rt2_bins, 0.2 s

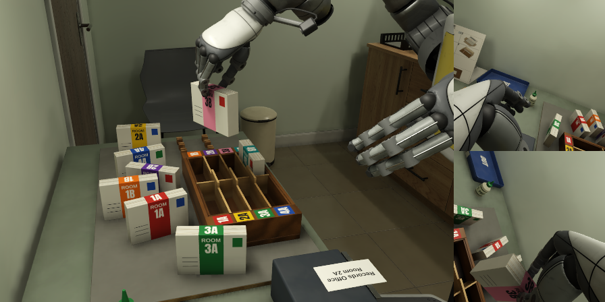R 620 59 272, 25 -37 -89, 79 61 -4, 11, tips 15 31 134, 16 68 135, 7 49 68, -11 47 60. L 392 324 290, 45 -59 -67, -73 -68 10, 104, tips 9 10 133, 25 -112 135, 6 -113 135, -11 -113 131. Base. Camera 598 803 484, 0 -91 -42, -100 0 0

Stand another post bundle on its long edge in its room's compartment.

0 116 103 121 127 128 100 255 128 128 128 128 128 128 128 128 128 128 128 128 128 128 128 128 128 128 0 128 128 128 128 128 128 128 128 128 128 128 128 128 128 128
